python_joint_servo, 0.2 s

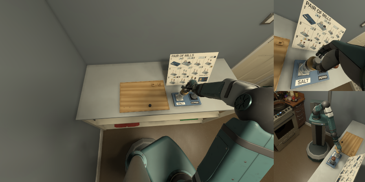R joints -40 40 108 -7 9, 494 392 182, -4 9 -99, 84 54 1, 30, tips 15 25 125, 24 69 126, 7 70 126. Torso joints 772. Base. Head 62 62. Camera -29 230 885, 22 42 -88, 88 -47 0
arm.servo_j([-0.699, 0.704, 1.888, -0.115, 0.163])
arm.gripper.move(0.030)
arm.move_thumb(0.015, 0.025, 0.125)
arm.move_index(0.024, 0.069, 0.126)
arm.move_middle(0.007, 0.070, 0.126)
torso.move(0.772)
base.move(0.000, 0.000, 0.000)
head.move(1.083, 1.081)

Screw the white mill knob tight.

arm.servo_j([-0.724, 0.702, 1.880, -0.110, -0.243])
arm.move_thumb(0.015, 0.024, 0.125)
arm.move_index(0.024, 0.069, 0.125)
arm.move_middle(0.007, 0.069, 0.126)
